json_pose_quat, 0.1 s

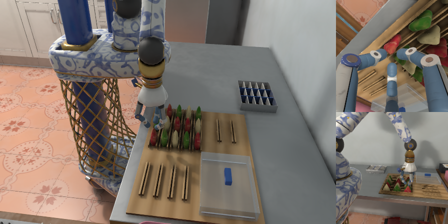R 229 -388 88, 1 -1 -100, 94 34 0, 20, tips 0 -18 146, 16 9 146, -15 9 146. Base. Camera 354 -1044 629, -10 80 -60, 99 13 2
{"arm": {"position": [0.229, -0.388, 0.088], "rotation": [0.005, 0.575, 0.818, -0.001], "gripper": 0.020, "thumb": [0.000, -0.018, 0.146], "index": [0.016, 0.009, 0.146], "middle": [-0.015, 0.009, 0.146]}, "base": [0.000, 0.000, 0.000]}

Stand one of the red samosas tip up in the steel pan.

{"arm": {"position": [0.229, -0.387, 0.086], "rotation": [0.005, 0.576, 0.818, -0.001], "index": [0.015, 0.009, 0.146]}}
